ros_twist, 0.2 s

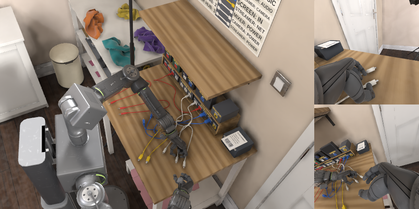R 429 -125 192, -21 86 -47, 91 0 -41, 23, tips 12 22 105, 20 57 105, 5 57 106, -8 34 56, -18 33 50. L 488 50 23, -22 -45 -87, -90 44 0, 12, tips 14 -22 91, 14 -57 92, 5 -37 62, -8 -34 55, -18 -33 50. Base. Camera 160 -640 1395, 17 60 -78, 97 -23 4

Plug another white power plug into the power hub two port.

right_twist: {linear: {x: 0.000, y: 0.000, z: 0.000}, angular: {x: 0.00, y: 0.00, z: 0.00}}
right_gripper: {position: 0.023}
right_thumb: {thumb_x: 0.000, thumb_y: 0.000, thumb_z: 0.000}
right_index: {index_x: 0.000, index_y: 0.000, index_z: 0.000}
right_middle: {middle_x: 0.000, middle_y: 0.000, middle_z: 0.000}
right_ring: {ring_x: 0.000, ring_y: 0.000, ring_z: 0.000}
right_little: {little_x: 0.000, little_y: 0.000, little_z: 0.000}
left_twist: {linear: {x: 0.000, y: 0.008, z: -0.046}, angular: {x: 0.00, y: 0.01, z: -0.06}}
left_gripper: {position: 0.012}
left_thumb: {thumb_x: 0.000, thumb_y: 0.000, thumb_z: 0.000}
left_index: {index_x: 0.000, index_y: 0.000, index_z: 0.000}
left_middle: {middle_x: 0.000, middle_y: 0.000, middle_z: 0.000}
left_ring: {ring_x: 0.000, ring_y: 0.000, ring_z: 0.000}
left_little: {little_x: 0.000, little_y: 0.000, little_z: 0.000}
cmd_vel: {linear: {x: 0.000, y: 0.000}, angular: {z: 0.00}}
